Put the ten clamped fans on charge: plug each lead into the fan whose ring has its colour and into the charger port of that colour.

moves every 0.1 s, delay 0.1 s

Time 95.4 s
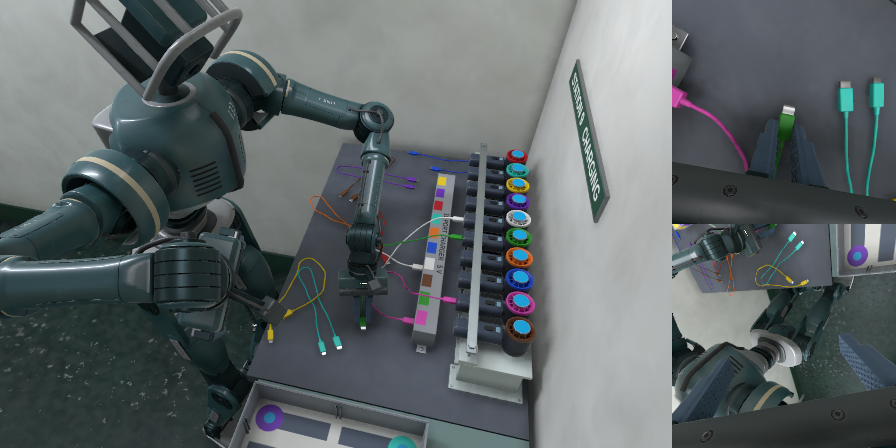C543 R458640362498581559479557421110e387612342 L510748426502594467400500493014e520667514

L504481518500462500500e501497514
L512488521500456501500e499503513
L520498521499454501500e497509509
L526506518499455500500
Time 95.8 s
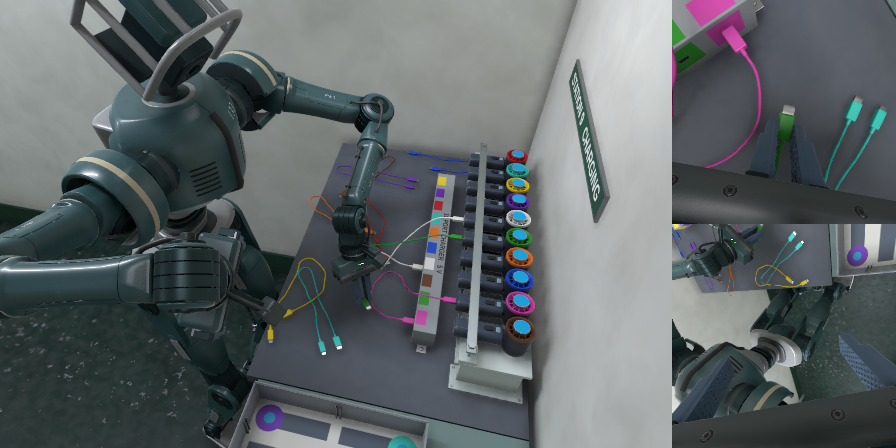C543 R458640362498580559479558421110e387612342 L513741434520594473421500439014e519668519

L529511512500458500500
L529511505500463500500
L527509500500474500500
L526507497500486500500
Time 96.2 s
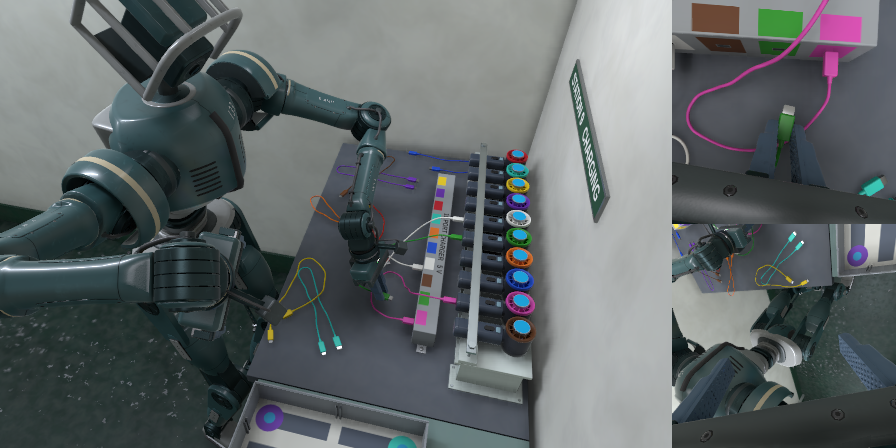C543 R458640362498581559479557421110e387612342 L526745438532594489468500405014e517673516

L522505496e501498492
L517503496
L511501497
L507501498
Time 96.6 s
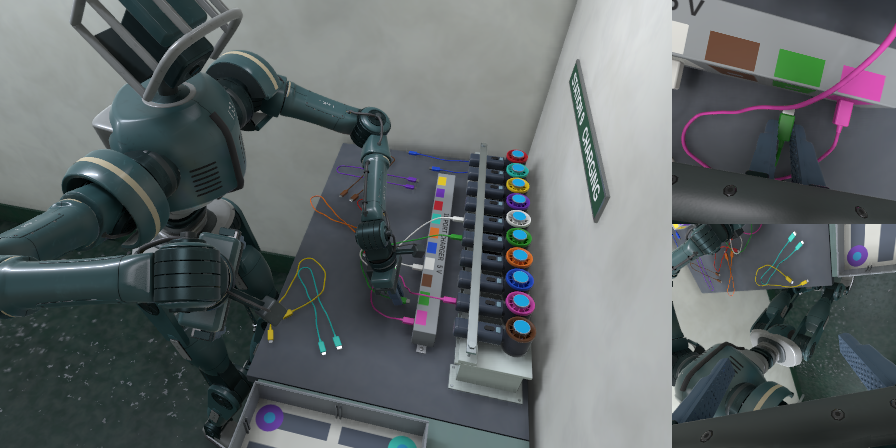C543 R458640362498581559479557421110e387612342 L534747437533594492475500403014e518673513

hold
L501500500
hold
hold
L502500500
